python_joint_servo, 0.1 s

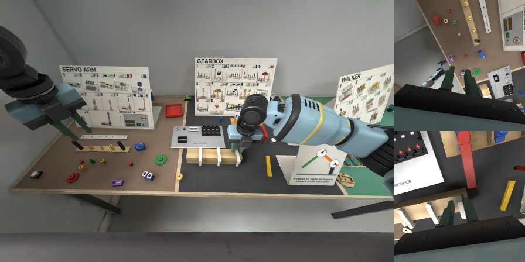R joints 102 38 -84 104 78 -90 -114, 490 -167 849, 0 0 -100, -2 -100 0, 24. L joints 118 66 -73 117 99 -105 -75, 431 327 1026, 0 -1 -100, 80 -60 1, 24. Torso joints 404. Base. Head 0 49. Camera 192 0 1306, 66 0 -76, 0 -100 0
right.servo_j([1.772, 0.666, -1.460, 1.814, 1.356, -1.563, -1.983])
right.gripper.move(0.024)
left.servo_j([2.052, 1.148, -1.273, 2.039, 1.721, -1.835, -1.307])
left.gripper.move(0.024)
torso.move(0.404)
base.move(0.000, 0.000, 0.000)
head.move(-0.002, 0.856)

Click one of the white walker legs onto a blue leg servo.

right.servo_j([1.760, 0.668, -1.466, 1.812, 1.341, -1.552, -1.980])
